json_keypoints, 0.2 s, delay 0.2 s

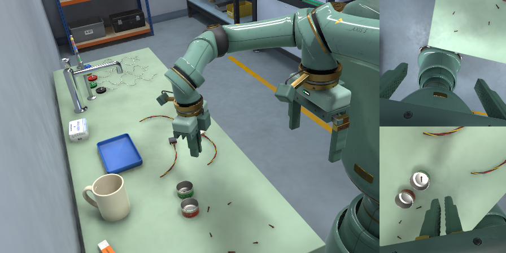R 504 -216 917, -2 0 -100, -72 -69 1, 9. L 348 34 1055, 0 0 -100, 0 -100 0, 110. Camera 732 483 1482, -25 -79 -55, -92 37 -11
{"right": {"points": [506.6, -216.4, 1036.9, 515.0, -205.9, 916.8, 494.0, -226.0, 917.1]}, "left": {"points": [347.5, 34.2, 1174.8, 347.6, -30.7, 1054.7, 347.5, 99.3, 1054.8]}}

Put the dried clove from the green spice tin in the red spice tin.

{"right": {"points": [544.0, -205.6, 1003.3, 556.7, -197.6, 883.3, 530.9, -212.0, 883.3]}, "left": {"points": [347.2, 34.3, 1174.8, 347.2, -30.7, 1054.8, 347.2, 99.3, 1054.8]}}
